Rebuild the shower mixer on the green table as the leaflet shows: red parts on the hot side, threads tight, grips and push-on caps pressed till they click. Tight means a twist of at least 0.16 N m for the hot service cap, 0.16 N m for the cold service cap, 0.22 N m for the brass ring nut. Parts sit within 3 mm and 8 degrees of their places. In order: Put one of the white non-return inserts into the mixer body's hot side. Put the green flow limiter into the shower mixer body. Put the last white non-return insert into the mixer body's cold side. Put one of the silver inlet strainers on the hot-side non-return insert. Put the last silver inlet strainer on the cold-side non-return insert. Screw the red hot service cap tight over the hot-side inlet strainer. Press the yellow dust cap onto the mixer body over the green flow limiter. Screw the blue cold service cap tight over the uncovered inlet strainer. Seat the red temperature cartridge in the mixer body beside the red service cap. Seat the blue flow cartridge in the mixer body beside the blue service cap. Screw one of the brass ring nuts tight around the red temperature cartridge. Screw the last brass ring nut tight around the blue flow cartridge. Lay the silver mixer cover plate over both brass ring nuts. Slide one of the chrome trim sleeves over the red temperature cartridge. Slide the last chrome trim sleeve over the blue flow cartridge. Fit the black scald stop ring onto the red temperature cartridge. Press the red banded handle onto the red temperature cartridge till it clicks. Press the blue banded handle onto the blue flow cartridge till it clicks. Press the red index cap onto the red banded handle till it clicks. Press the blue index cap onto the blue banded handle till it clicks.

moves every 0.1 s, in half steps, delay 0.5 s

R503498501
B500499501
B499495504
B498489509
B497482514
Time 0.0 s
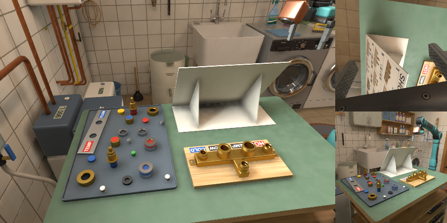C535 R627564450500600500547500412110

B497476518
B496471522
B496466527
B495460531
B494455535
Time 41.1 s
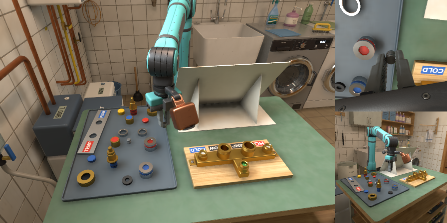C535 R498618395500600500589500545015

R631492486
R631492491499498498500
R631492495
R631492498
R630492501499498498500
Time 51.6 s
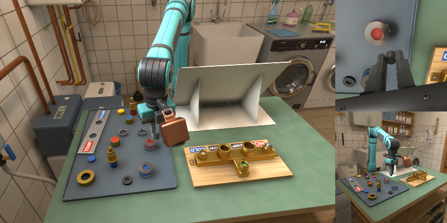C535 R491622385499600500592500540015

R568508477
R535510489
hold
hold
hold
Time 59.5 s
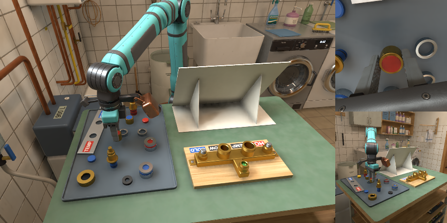C535 R455628392500600500486500599033

R627488472502450499500
R628486474501448497500
R629486476501448497500
R630486477499450498500
R631488482499450498500
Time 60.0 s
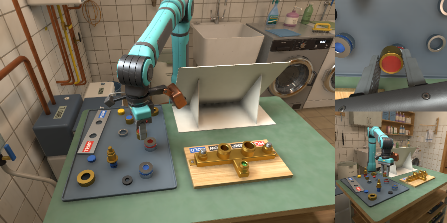C535 R480620385499600500457500590033

R630488485499450498500
R630488489499448498500
R631486491500448500500
R631486495500450500500
R632488500500450500500
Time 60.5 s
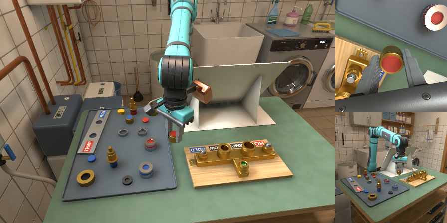C535 R508618379500600500426499567033

R630488505501450497500
R630486508501450497500
R629486511501450497500
R629490511499454498500
R627496512499462498500
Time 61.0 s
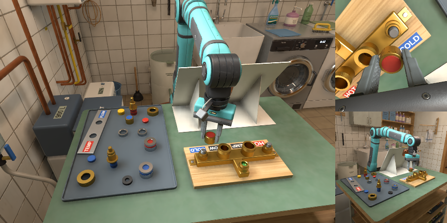C535 R537616376499600500406499534033

R620506511500474500500
R593518509500486500500
R559526505
R527522503499498498500
hold
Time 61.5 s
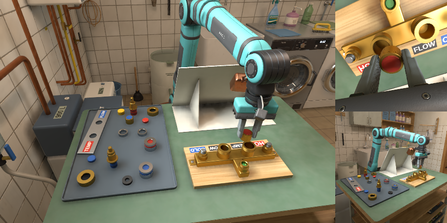C535 R563613377500600500400500500033

hold
hold
hold
hold
R497498502
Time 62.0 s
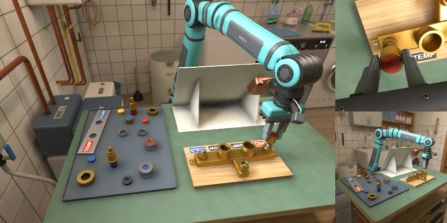C535 R585617379499600500401499485033

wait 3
R498504501
R498512501
R498522501
R498526501
R498522501
R498516501
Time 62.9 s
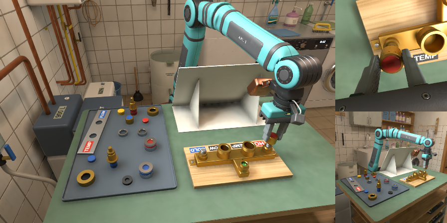C535 R585618379500600500401500485033

hold
hold
hold
R498498501502544499500
R497498502502590499500
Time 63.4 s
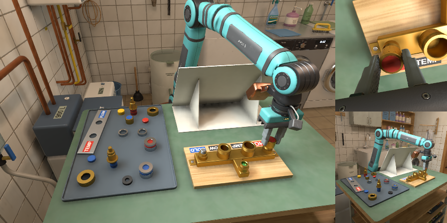C535 R585622378500600500401500485033

R497498502500626500500
R497498502500632500500
R499498503500632500500
R499498503500632500500
R499498503500632500500
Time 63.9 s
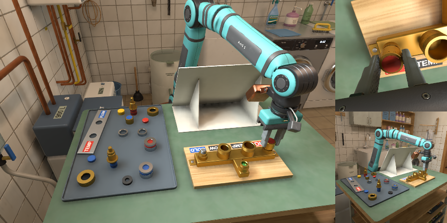C535 R585624378500600500401500485034

R499498503499632498500
R499498503499632498500
R499498503500632500500
R499498503498632501500
R499498503498632501500
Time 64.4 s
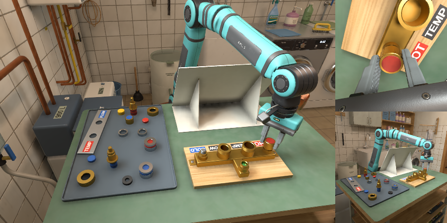C535 R584624379500600500437500577033

R501498502498632501500
R501498502497634499500
R501498502498634501500
R500498500498632501500
R500498500498632501500
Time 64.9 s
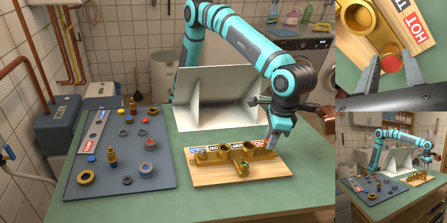C535 R584624379500600500532500595034

R500498500498632501500
R500498500498632501500
R500498500498632501500
R500498500499632503500
R500498500501632502500
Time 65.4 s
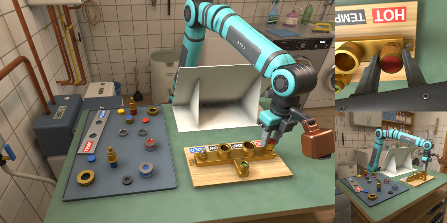C535 R584624379500600501598500521033

R500498500500632500500
R497498499500632500500
R497498499500632500500
R497498499500634500500
R498498501500634500500
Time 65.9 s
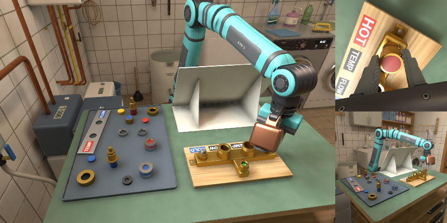C535 R585624379500600500570500428034

R498498501500632500500
R498498501500612500500
R498498501500568500500
R498498501500528500500
hold
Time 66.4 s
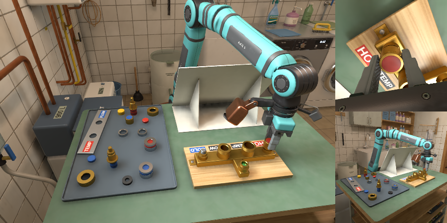C535 R585624379500600500475500403033

hold
hold
R498498504500500500510
R498498504500494500508
R498498504500456500500
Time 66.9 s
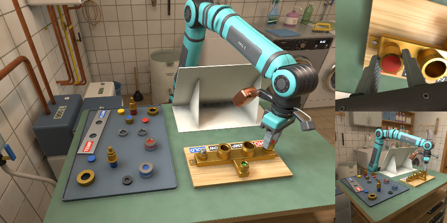C535 R585624378500600500418500443033

R497498502500412500500
R498498501500378500500
R498498501500368500500
R499496503500368500500
R499496503500368500500
R499496503500368500500
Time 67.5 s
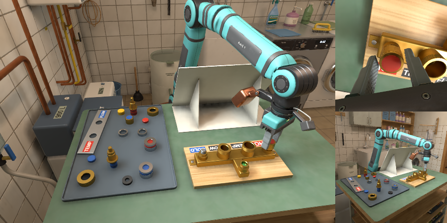C535 R585624379500600500419500441041

R498498501500368500500
R498498501499368498500
R498498501499368498500
R497498502499366498500
R497498502497366499500
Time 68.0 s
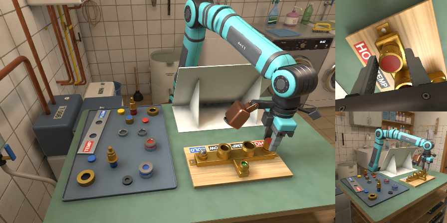C535 R585624379500600501497501400041

R498496501499368498500
R499496503499368498500
R499496503500368500500
R499498503500368500500
R498498501500368500500
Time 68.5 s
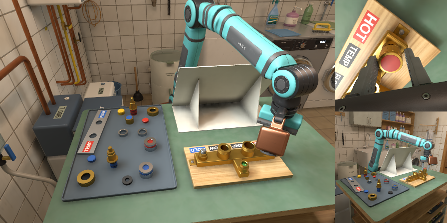C535 R585624379500600501584501445041

R498498501500368500500
R498498501501368497500
R498496501502368499500
R498496501502368499500
R498498501500368500500
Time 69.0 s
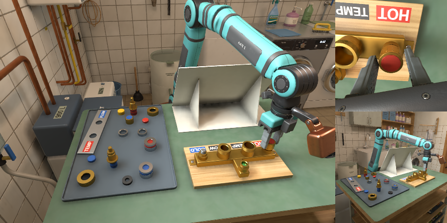C535 R585624379499600500585501552041

R499498503500368500500
R498498501500368500500
R498496501502368499500
R498496501502368499500
R498498501500368500500
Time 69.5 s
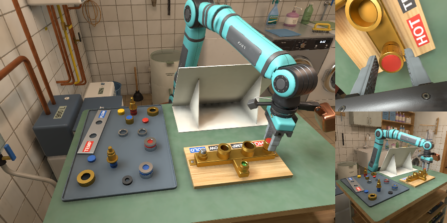C535 R585624379500600500501500600041

R499498503500368500500
R499498503501388502500
R498496501501430502500
hold
hold
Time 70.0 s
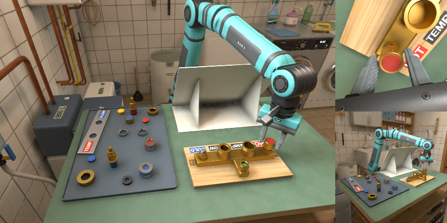C535 R585624379501600500415501553041

hold
R499498503500502500483
R499498503500508500500
R499498503500546500500
R499498503500588500500
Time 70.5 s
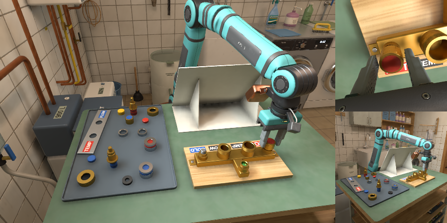C535 R585624379500600500401500485041

R499498503500620500500
R499498503500632500500
R499498503498632501500
R499498503498632501500
R499498503500632500500
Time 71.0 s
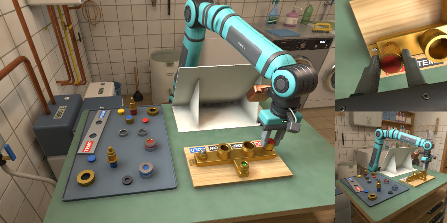C535 R585624379500600500400500491033

R499498503499632498500
R499498503499632498500
R499498503499632498500
R501498502499634498500
R501498502497634499500
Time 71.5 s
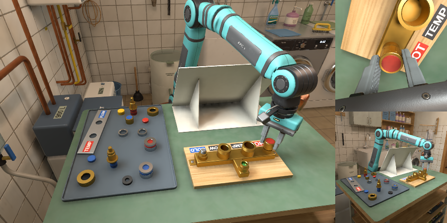C535 R584624379500600500429500570033

R500498500498632501500
R500498500498632501500
R500498500498632501500
R500498500498632501500
R500498500498632501500
